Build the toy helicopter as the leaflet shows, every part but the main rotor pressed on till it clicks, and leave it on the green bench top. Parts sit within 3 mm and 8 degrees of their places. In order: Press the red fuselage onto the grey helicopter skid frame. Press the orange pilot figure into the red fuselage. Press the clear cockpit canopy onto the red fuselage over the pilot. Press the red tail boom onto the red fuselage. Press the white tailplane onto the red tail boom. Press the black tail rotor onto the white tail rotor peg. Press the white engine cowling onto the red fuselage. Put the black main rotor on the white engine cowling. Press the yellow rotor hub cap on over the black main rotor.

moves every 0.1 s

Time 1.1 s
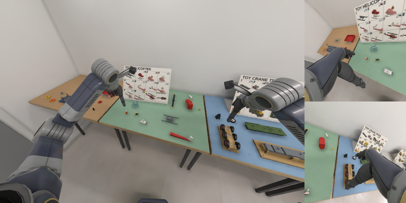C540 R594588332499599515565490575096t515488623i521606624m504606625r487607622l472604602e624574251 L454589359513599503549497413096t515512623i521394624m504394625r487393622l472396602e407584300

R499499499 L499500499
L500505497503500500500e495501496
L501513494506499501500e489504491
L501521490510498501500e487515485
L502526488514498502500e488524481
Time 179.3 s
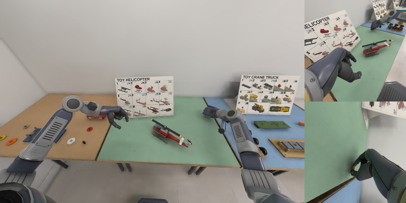C540 R607647382538574555416502555004t515534624i516561625m507544566r490542559l479541553e594616268 L460609331544586474444503417023t516480624i515426625m507457574r490460566l479461559e387602264

Rt500501500i500499500m500500503r500500502
Rm500500503r500499502l500499502
hold
Ri500498500
Rt500501500r500500501
hold
Rt500502500m500500501
Rl501500501
Ri500498500
R500499499
R500498499t501502499
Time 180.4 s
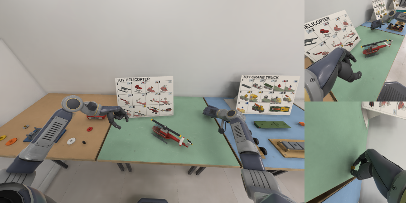C540 R607647382538574555416502555003t515534624i515561625m507544570r490541562l479539556e594616268 L460609331544586474444503417023t516480624i515426625m507457574r490460566l479461559e387602264

R500497499t501503499i501497499
R500497499
hold
R500498499
hold
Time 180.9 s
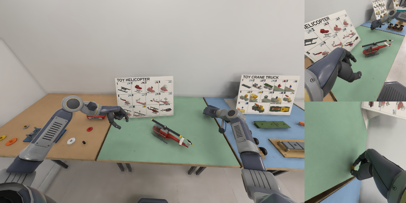C540 R607646382538574555416502555002t515535624i516560625m507544570r490541562l479539556e594616268 L460609331544586474444503417023t516480624i515426625m507457574r490460566l479461559e387602264

hold
R494497496500498500500
R487495491500495500500
R477495484500490500500
R468496479500486500500
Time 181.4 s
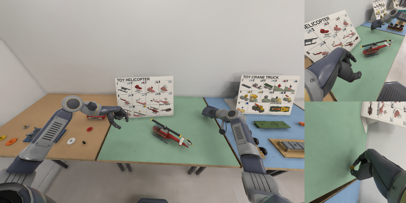C540 R601645379533574558412502548002t515535624i516560625m507544570r490541562l479539556e594618265 L459609331544586474444503417023t516480624i515426625m507457574r490460566l479461559e387602264

R463498476500484500500
R460499475500483500500
R460500475500483500500e496508487
R459500475500482500500
R460500475500482500500
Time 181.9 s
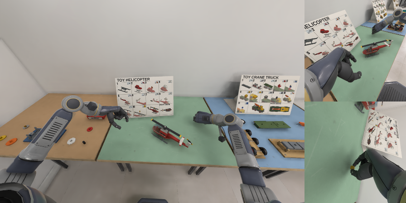C540 R579645366514574566402502518002t515535624i516560625m507544570r490541562l479539556e591624257 L460609331544586474444503417023t516480624i515426625m507457574r490460566l479461559e387602264

R460500475499483500500
R464499477499484500500
R470499481500486501500
R478500486500490501500
R485500490500494500500
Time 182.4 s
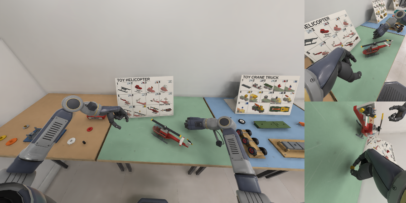C540 R560645355496574567400502491002t515535624i516560625m507544570r490541562l479539556e587627254 L460609331544586474444503417023t516480624i515426625m507457574r490460566l479461559e387602264

R493500495499497500500
R498500498
hold
hold
R500487499
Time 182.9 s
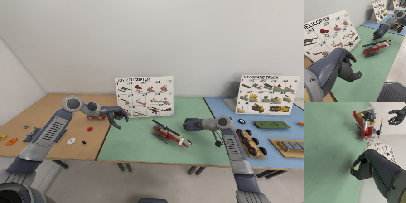C540 R558645354494575566401502489002t515535624i516560625m507544570r490541562l479539556e587627254 L460609331544586474444503417023t516480624i515426625m507457574r490460566l479461559e387602264

R501475499
R501471499
R498471498500499500500e512490509
R489470494501495500500e511489510
R480470490501492501500
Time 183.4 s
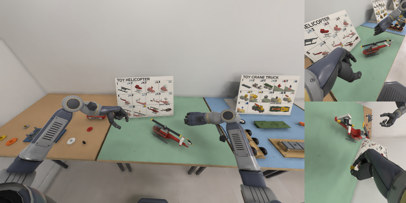C540 R556630353492574566401502486002t515535624i516560625m507544570r490541562l479539556e592622258 L460609331544586474444503417023t516480624i515426625m507457574r490460566l479461559e387602264

R470471487500490501500
R464474484500489500500
R462478482500489500500
R460481482500488501500
R459484482500488501500e498494514
